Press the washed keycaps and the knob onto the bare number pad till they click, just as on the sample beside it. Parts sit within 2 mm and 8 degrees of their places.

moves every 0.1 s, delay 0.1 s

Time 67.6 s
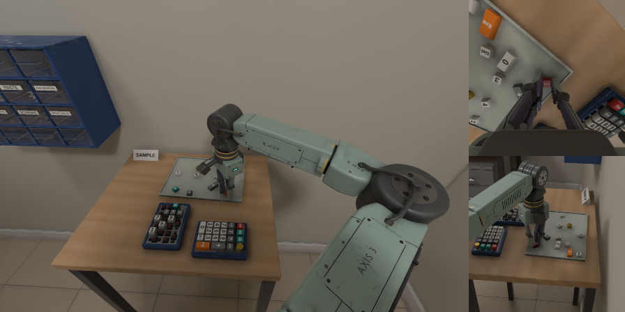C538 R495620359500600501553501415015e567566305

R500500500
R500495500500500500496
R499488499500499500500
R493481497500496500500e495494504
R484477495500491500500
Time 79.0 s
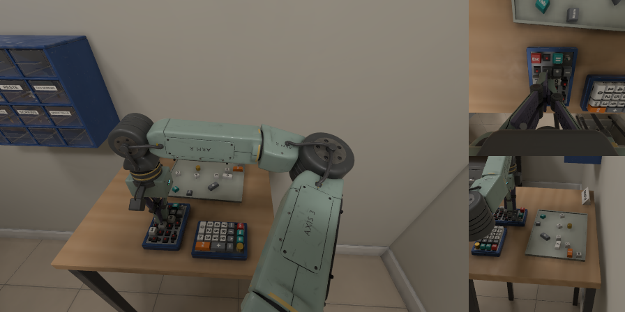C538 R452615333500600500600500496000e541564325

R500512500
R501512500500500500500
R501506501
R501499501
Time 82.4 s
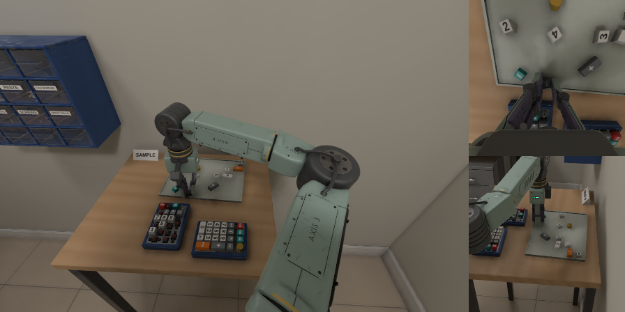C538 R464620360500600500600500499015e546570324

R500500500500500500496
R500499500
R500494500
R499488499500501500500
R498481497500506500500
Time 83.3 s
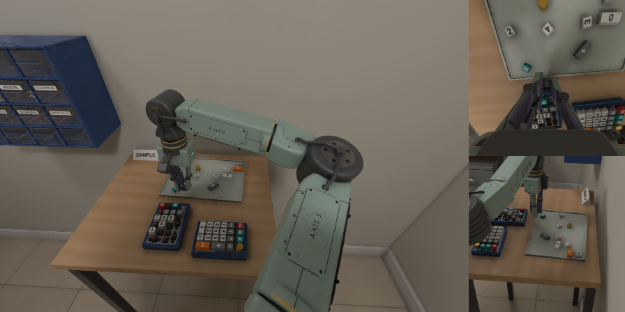C538 R460610356500600500594500465015e544562323

R480497473500556500500
R480500473500557500500
R480500473500557501500
R482502476499551501500
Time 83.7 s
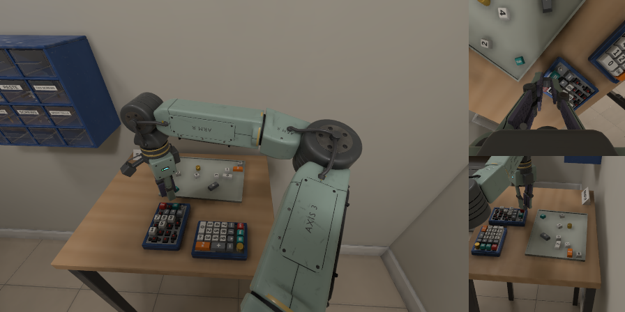C538 R453609346501600501550500413015e541556323

R484503479499544501500
R490503487500529500500e494494501
R495503493500516500500e497504503
R498504497500507500500e499512505
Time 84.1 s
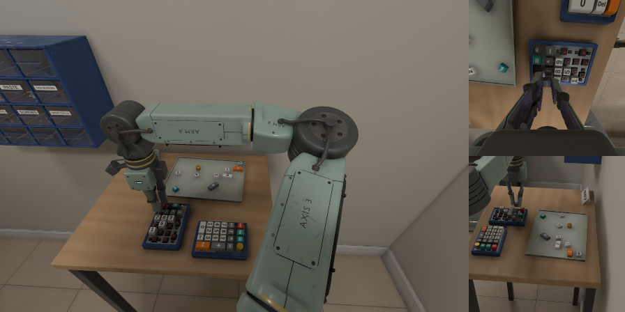C538 R448610339500600500498500400015e537550323

R500504500e500513505
hold
R500501500
hold
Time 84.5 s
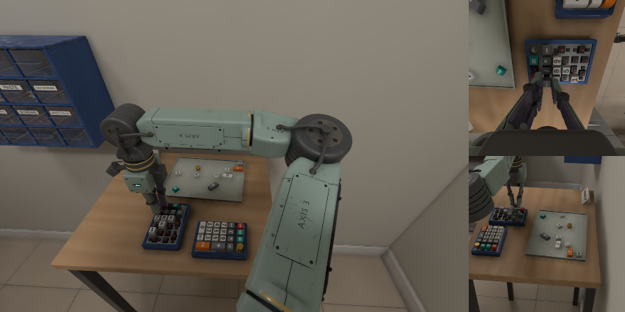C538 R447611338500600500495500400015e537554325

hold
hold
R500505500
R500509500
R500509500
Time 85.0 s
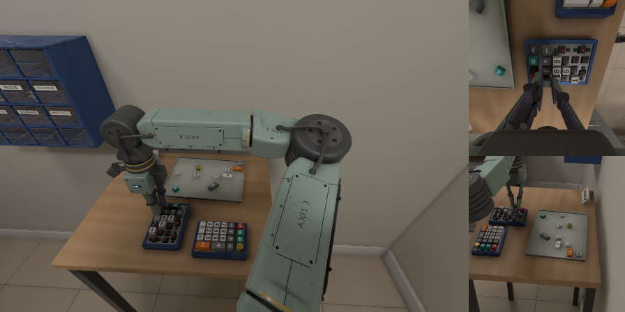C538 R447613338500600500495500400015e537554325

R500507500
R500504500
R500502500499500500510
R500501500499500500505
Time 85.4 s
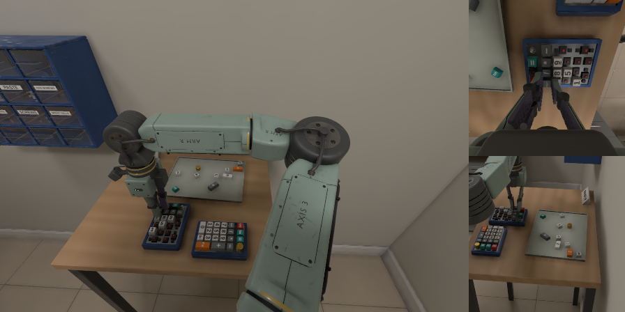C538 R447615338500600500495500400015e537555325

hold
hold
hold
hold
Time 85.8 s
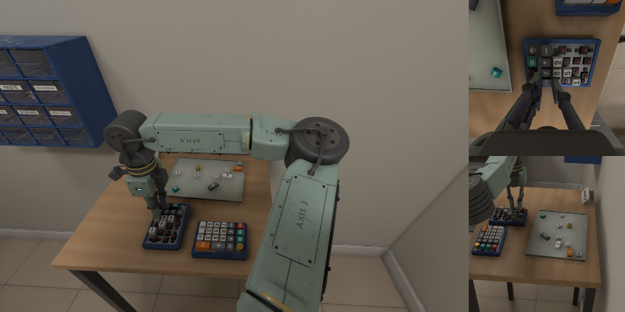C538 R447615338500600499495499400019e537556326

R500501501
R500499501
R500497501
hold
hold
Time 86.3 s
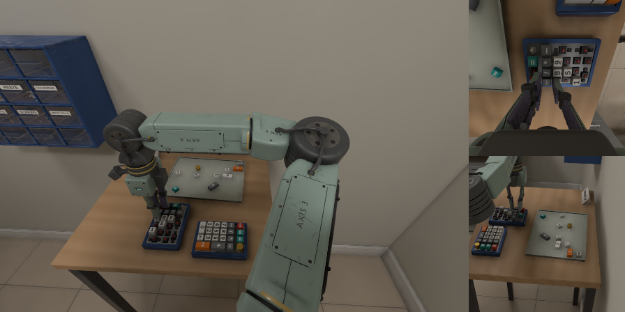C538 R447614338500600499495499400020e537555325

hold
R500500500500500500480
hold
hold
hold
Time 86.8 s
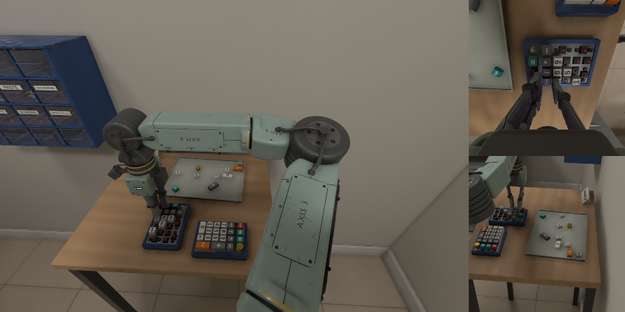C538 R447614338500600499495499400015e537555325

hold
hold
R500501500
R500506500
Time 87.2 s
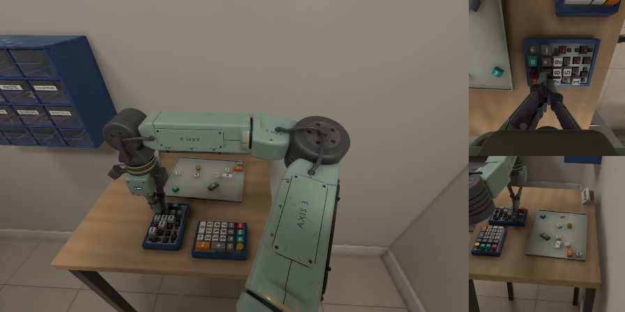C538 R447614338500600499495499400000e537555325

R500511500
R500512500
R500511501
R500505501500500500500
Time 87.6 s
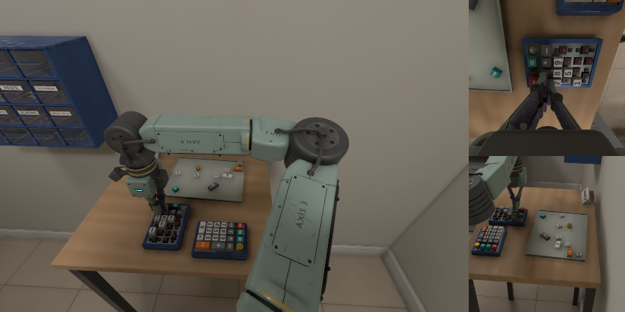C538 R447616339500600500495500400000e536556326

R500499501
R500497501
hold
hold
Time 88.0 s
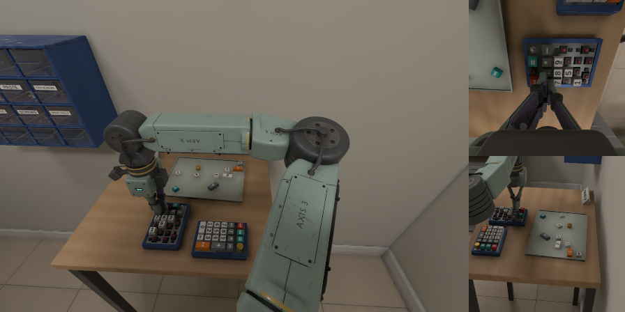C538 R447615338500600500495500400000e537555325

hold
R500497500
R500495501
R501492505500503500500
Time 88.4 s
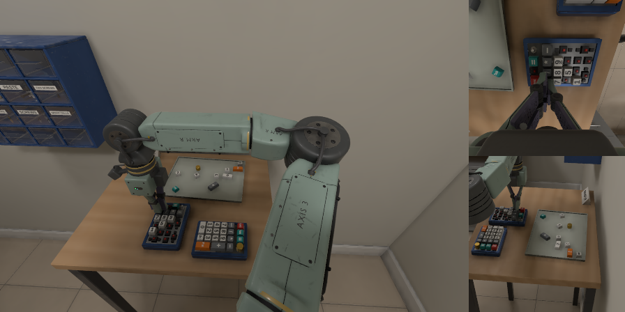C538 R447614339500600500495500400000e537555325

R502491512500509500521
R504491525500518500500
R506494537500526500500
R508501544500531500500
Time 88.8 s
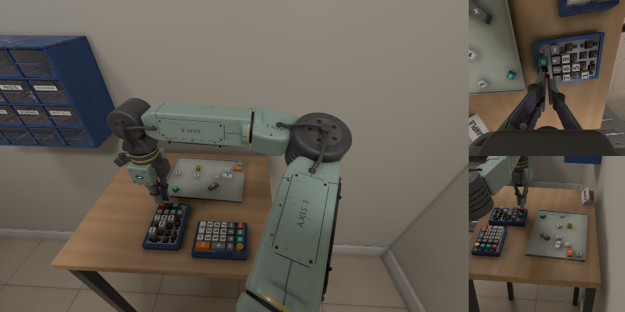C538 R449610348500600500472500404011e536553325

R508507545500532500500
R506511538500527500500
R504512528501520500500
R502512515501511500500
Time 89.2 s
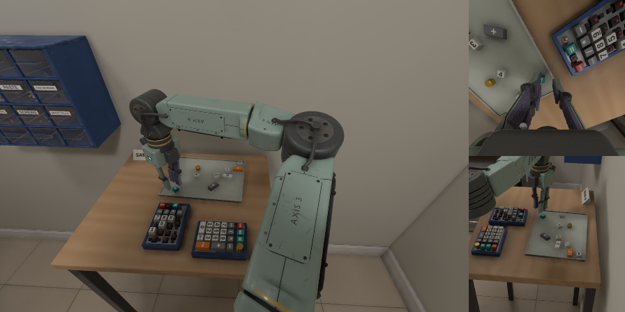C538 R451614363500600499438499422021e533553326

R501510505
R500507501
R500504500
R500502500
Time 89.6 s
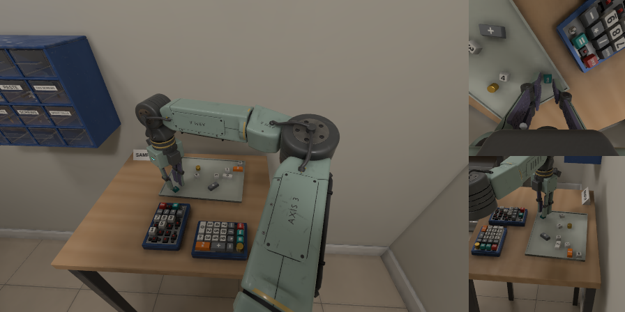C538 R452617365500600499435500424021e533555327

hold
hold
hold
R499505499
R499509498
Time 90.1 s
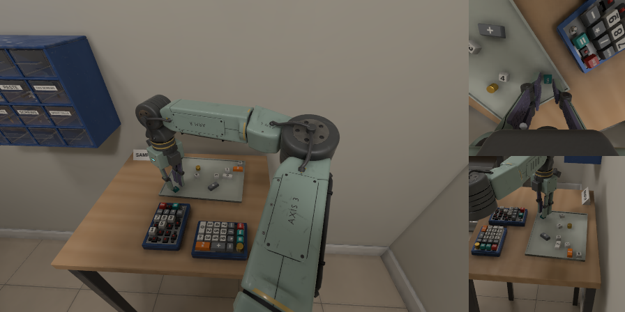C538 R451618365500600500435500424021e533555327

R499509498
R500505499500500500491
hold
hold
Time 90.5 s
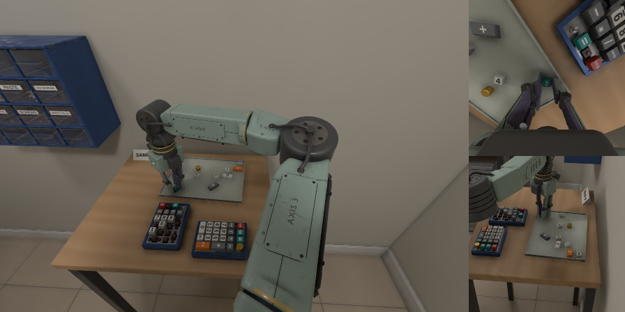C538 R451620364500600500435500424018e534556327

hold
R500499500
R500494500500499500496
R500488499
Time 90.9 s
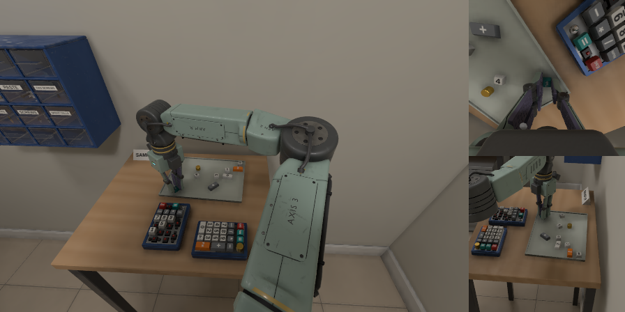C538 R451619364500600500436500423015e534556327

R500481495500495500500
R501477488500489500500
R501479476500479500500
R501484466500469500500
